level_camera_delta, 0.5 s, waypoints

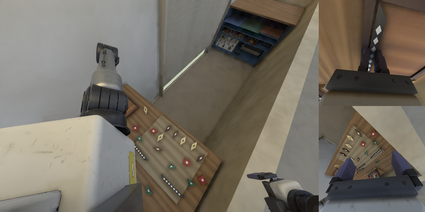R 329 424 -92, 0 100 0, 16 0 -99, 94. L -389 818 367, 0 100 0, 69 0 73, 16. Base. Camera 1668, 0 88 47, 100 0 0

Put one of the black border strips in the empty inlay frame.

R500500499 L496492496500500500484 B500500500
